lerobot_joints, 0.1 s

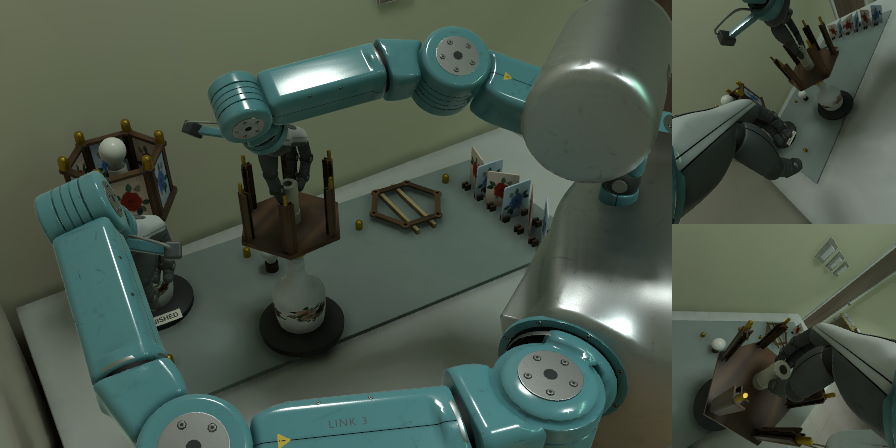R joints 124 -12 -115 46 101 -115 134, 560 -52 305, 0 -2 -100, 4 -100 2, 23, tips 15 28 124, 24 66 125, 6 65 125. L joints 102 47 -71 81 104 -77 -25, 579 220 313, 0 0 -100, -50 87 0, 34, tips 15 -22 124, 24 -71 125, 7 -71 125. Torso joints 254. Base. Camera 2 682 927, 43 -67 -60, -86 -51 -5
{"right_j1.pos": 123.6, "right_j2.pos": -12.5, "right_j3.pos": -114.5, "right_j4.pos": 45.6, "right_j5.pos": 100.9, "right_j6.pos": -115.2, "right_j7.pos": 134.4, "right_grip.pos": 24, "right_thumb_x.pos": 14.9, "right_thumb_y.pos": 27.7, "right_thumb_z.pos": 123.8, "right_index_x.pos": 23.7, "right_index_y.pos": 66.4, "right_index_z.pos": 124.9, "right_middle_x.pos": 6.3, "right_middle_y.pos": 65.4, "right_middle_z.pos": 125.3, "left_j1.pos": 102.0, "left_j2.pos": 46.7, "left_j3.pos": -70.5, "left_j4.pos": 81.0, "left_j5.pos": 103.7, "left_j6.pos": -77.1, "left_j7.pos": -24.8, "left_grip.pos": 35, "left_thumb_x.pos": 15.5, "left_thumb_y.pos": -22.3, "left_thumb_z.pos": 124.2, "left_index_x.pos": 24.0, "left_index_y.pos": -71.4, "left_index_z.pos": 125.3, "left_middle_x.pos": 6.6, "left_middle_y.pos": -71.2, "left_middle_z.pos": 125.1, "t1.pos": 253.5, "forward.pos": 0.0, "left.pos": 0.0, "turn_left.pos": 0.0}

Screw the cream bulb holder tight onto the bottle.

{"right_j1.pos": 123.6, "right_j2.pos": -12.4, "right_j3.pos": -114.5, "right_j4.pos": 45.8, "right_j5.pos": 100.5, "right_j6.pos": -114.7, "right_j7.pos": 133.5, "right_grip.pos": 25, "right_thumb_x.pos": 14.9, "right_thumb_y.pos": 26.7, "right_thumb_z.pos": 123.8, "right_index_x.pos": 23.7, "right_index_y.pos": 67.4, "right_index_z.pos": 124.9, "right_middle_x.pos": 6.3, "right_middle_y.pos": 66.2, "right_middle_z.pos": 125.3, "left_j1.pos": 101.9, "left_j2.pos": 46.6, "left_j3.pos": -70.6, "left_j4.pos": 80.9, "left_j5.pos": 103.7, "left_j6.pos": -77.1, "left_j7.pos": -24.9, "left_grip.pos": 35, "left_thumb_x.pos": 15.6, "left_thumb_y.pos": -22.1, "left_thumb_z.pos": 124.3, "left_index_x.pos": 24.0, "left_index_y.pos": -70.8, "left_index_z.pos": 125.3, "left_middle_x.pos": 6.6, "left_middle_y.pos": -71.2, "left_middle_z.pos": 125.1, "t1.pos": 253.5, "forward.pos": 0.0, "left.pos": -0.1, "turn_left.pos": 0.0}
